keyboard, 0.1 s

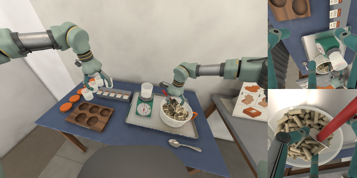R 253 466 417, -1 100 2, 87 0 50, 84, tips 0 -15 148, 62 34 146, -53 39 146. L -184 300 403, 15 98 11, -13 -9 99, 96, tips 0 56 147, 48 -28 147, -49 -28 147. Base. Head 0 40. Camera 1369, 0 65 76, 100 0 0

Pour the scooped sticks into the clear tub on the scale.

R> d1 r10 w3 k3 e6 l1 x15 L> a1
